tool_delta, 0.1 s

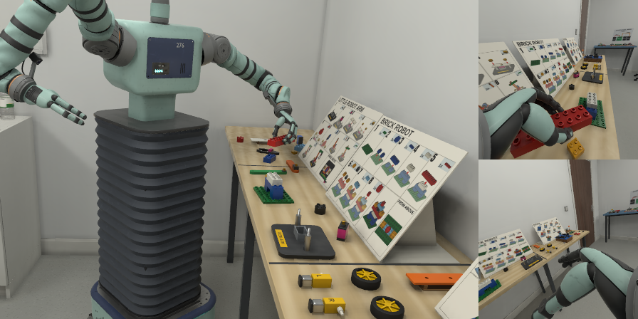R -371 198 986, 72 54 43, 52 0 -86, 81, tips 13 -10 103, 18 89 104, 3 90 105. L 161 323 1404, -41 76 -50, -78 -1 62, 27, tips 13 -19 104, 18 -59 105, 4 -60 105. Base. Camera 464, 2 28 96, 100 -7 0

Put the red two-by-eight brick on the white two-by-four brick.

R500500500t500500500 L511470511513499486485t501491498i499507498m500503499 B500500500
